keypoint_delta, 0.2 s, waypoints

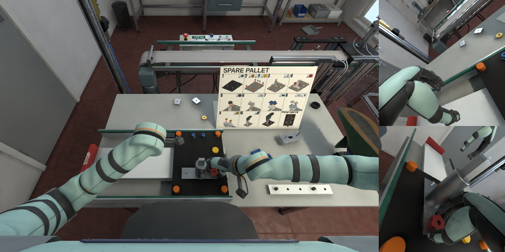R 95 628 219, -7 100 1, -84 -6 55, 27, tips 13 19 105, 20 58 106, 5 58 105. L -120 528 296, 0 100 0, 34 0 -94, 52, tips 12 -7 104, 17 -72 105, 3 -72 105. Base. Head 0 54. Camera 718, 0 82 57, 100 0 0

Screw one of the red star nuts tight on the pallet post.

R501500501485498505511500491t499506498i500497499m500498499 L500500499498499505501499496t500500500i500500500m500499500 B500500500
